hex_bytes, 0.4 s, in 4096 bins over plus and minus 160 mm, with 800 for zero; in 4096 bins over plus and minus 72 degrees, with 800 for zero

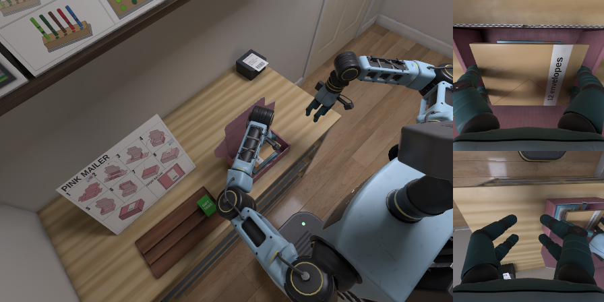R 281 773 542, -18 98 -5, -72 -17 -67, 34, tips 19 -25 130, 19 25 131, -19 26 131, -19 -25 131. L 63 884 456, 0 100 -1, -75 -1 -66, 112, tips 18 78 123, 19 -77 124, -19 -77 124, -19 78 123. Base. Camera 1774, -7 89 45, 100 8 0

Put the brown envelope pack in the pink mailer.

800800800800800800B028008008008008008008008008008008008008008067FF800800800000800800800800800800800800800800800800800800800
